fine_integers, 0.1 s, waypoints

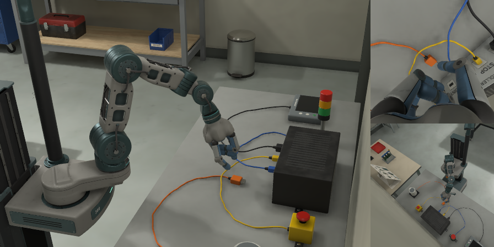R 561 250 928, 38 -6 -92, 91 -17 38, 0, tips 0 22 128, 30 0 157, 0 -18 95, -31 0 158. Base. Camera 823 -1148 1902, -25 83 -50, 96 26 -4
56052,24985,92820,21678,18054,3679,0,0,2190,12765,3031,0,15742,0,-1818,9529,-3072,0,15776,0,0,0

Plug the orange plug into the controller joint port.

56432,24873,90194,21638,18164,3622,0,0,2740,12142,3012,0,15804,0,-2321,9467,-3041,0,15801,-6,0,-3
